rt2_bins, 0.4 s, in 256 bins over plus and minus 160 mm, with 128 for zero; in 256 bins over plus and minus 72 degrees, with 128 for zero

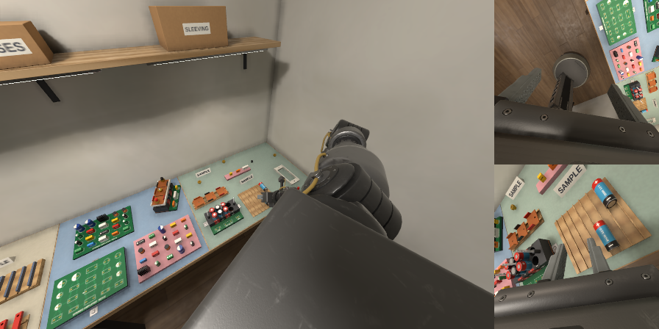R 340 -506 98, 68 -14 -72, -56 -74 -37, 35. L 420 290 559, 0 0 -100, 50 -87 0, 110. Base. Head -52 44. Camera 100 -65 806, 44 -57 -69, -79 -61 0

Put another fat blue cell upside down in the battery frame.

0 112 106 108 97 138 150 174 128 128 128 128 128 128 0 128 128 128 128 128
